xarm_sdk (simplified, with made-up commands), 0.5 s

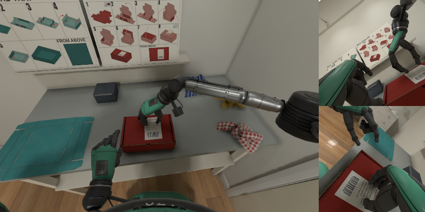R 416 35 902, 0 -2 -100, -11 99 -2, 35, tips 15 22 124, 21 73 125, 4 72 126, -12 73 122, -27 75 109. L 310 153 930, 82 1 -57, -57 -4 -82, 39, tips 15 -10 124, 16 -84 125, 7 -44 74, -10 -40 66, -21 -39 60. Base. Head 0 45. Camera 108 1 1363, 66 0 -75, 0 -100 0
right.set_servo_cartesian([416.2, 35.0, 901.8, -178.7, 0.1, -173.7])
right.set_gripper_position(311)
right.move_thumb(15.1, 22.4, 124.1)
right.move_index(20.9, 72.6, 125.1)
right.move_middle(3.8, 72.5, 125.6)
right.move_ring(-12.2, 72.8, 121.6)
right.move_little(-27.3, 74.7, 109.2)
left.set_servo_cartesian([310.5, 152.8, 930.2, -124.8, -1.5, -88.5])
left.set_gripper_position(348)
left.move_thumb(15.2, -9.6, 124.3)
left.move_index(15.6, -84.2, 125.2)
left.move_middle(6.6, -43.5, 74.5)
left.move_ring(-10.2, -40.2, 66.3)
left.move_little(-21.2, -39.4, 59.5)
base.move(0.0, 0.0, 0.0)
head.move(0.0, 45.1)

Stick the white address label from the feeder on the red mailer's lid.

right.set_servo_cartesian([370.4, 27.7, 897.2, -178.9, -0.4, -175.1])
right.set_gripper_position(321)
right.move_thumb(15.2, 21.3, 124.3)
right.move_index(20.9, 71.8, 125.1)
right.move_middle(3.9, 71.9, 125.4)
right.move_ring(-12.2, 73.3, 121.5)
right.move_little(-27.3, 75.3, 109.3)
left.set_servo_cartesian([301.3, 215.8, 943.2, -120.0, 1.1, -93.5])
left.set_gripper_position(354)
left.move_thumb(15.3, -9.0, 124.3)
left.move_index(15.6, -84.6, 125.2)
left.move_middle(6.6, -43.5, 74.1)
left.move_ring(-10.2, -40.3, 65.6)
left.move_little(-21.6, -39.4, 59.0)
base.move(-0.2, -0.1, 0.0)
